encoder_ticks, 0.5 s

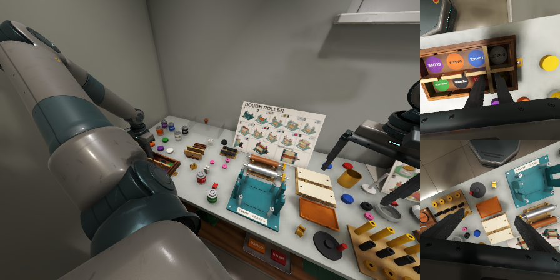R joints 102 11 -84 91 -78 98 -99, 575 33 266, 0 0 -100, 0 100 0, 128. L joints 29 122 -86 106 115 -36 2, 149 743 35, 0 -1 -100, -50 87 0, 24. Torso joints 669. Base. Head 55 38. Camera 104 74 606, 45 64 -62, 82 -58 0
3204,2179,1091,3081,1156,3162,918,128,2376,3437,1068,3258,3357,1638,2075,24,669,0,0,2048,2669,2483

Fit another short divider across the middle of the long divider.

3204,2178,1091,3080,1156,3162,917,128,2422,3494,1129,3281,3382,1547,1958,24,669,0,0,2048,2669,2483
